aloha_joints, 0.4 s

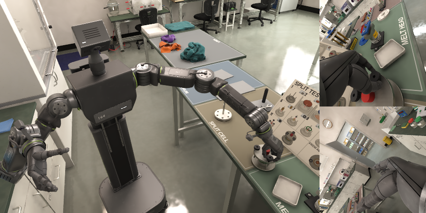R joints 16 54 19 142 49 -67 132, 476 -271 409, 69 73 4, 71 -65 -27, 81, tips 13 -10 103, 18 89 104, 3 90 105, -11 90 102, -24 88 86. L joints 85 50 -98 51 78 -44 29, 673 470 93, 0 0 -100, -95 -33 0, 14, tips 14 -21 104, 13 -56 105, 6 -38 62, -8 -35 55, -18 -33 50. Torso joints 743. Base. Camera 936 -198 852, -70 39 -60, 54 84 -8
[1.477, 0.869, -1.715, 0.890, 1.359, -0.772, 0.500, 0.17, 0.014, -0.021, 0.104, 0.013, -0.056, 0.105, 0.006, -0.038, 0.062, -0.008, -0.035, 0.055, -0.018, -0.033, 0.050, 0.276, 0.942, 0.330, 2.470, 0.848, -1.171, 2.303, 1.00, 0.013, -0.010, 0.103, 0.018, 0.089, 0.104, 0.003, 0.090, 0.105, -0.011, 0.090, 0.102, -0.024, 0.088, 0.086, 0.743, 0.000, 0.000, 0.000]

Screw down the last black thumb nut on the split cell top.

[1.477, 0.869, -1.715, 0.890, 1.359, -0.772, 0.500, 0.00, 0.010, -0.036, 0.101, 0.015, -0.041, 0.101, 0.006, -0.038, 0.062, -0.008, -0.035, 0.054, -0.018, -0.033, 0.050, 0.276, 0.942, 0.330, 2.470, 0.848, -1.171, 2.304, 1.00, 0.013, -0.010, 0.103, 0.018, 0.089, 0.104, 0.003, 0.090, 0.105, -0.011, 0.090, 0.102, -0.024, 0.088, 0.086, 0.743, 0.000, 0.000, 0.000]
